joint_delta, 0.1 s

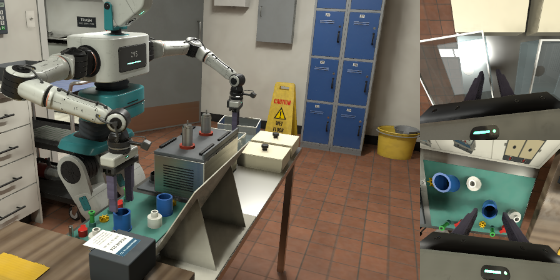R joints 82 83 -100 102 85 -72 21, 382 -469 94, 0 0 -100, -2 -100 0, 73. L joints 94 72 -121 88 92 -63 22, 427 484 61, 1 0 -100, 13 -99 0, 36. Torso joints 360. Base. Camera 1041 -1440 687, -34 88 -32, 93 37 3

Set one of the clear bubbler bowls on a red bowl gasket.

L500500500500500500500467 B500500500
